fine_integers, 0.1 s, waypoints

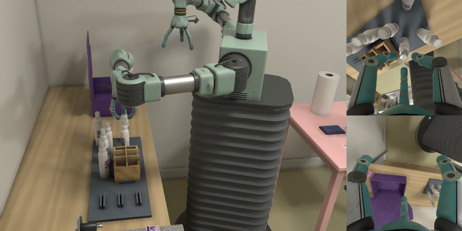R 342 -342 369, 0 0 -100, 0 100 0, 142, tips 0 -82 147, 71 41 147, -71 41 147. L 476 160 202, 0 1 -100, 37 -93 -1, 37, tips 0 27 146, 23 -13 146, -23 -13 147. Base. Camera 32 1379 905, 16 -86 -48, -98 -20 3
34193,-34210,36880,-3,-31392,-12,14210,0,-8184,14667,7070,4080,14674,-7071,4081,14673,47580,15970,20247,-30777,-5890,-55,3692,0,2662,14645,2312,-1299,14646,-2254,-1341,14662,0,0,0

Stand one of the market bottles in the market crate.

34227,-34276,36844,-4,-31397,-3,14210,0,-8180,14669,7068,4079,14675,-7068,4079,14675,47550,16016,19532,-30723,-5873,-108,3249,0,2262,14645,2013,-1099,14646,-1854,-1141,14662,-44,-40,-1
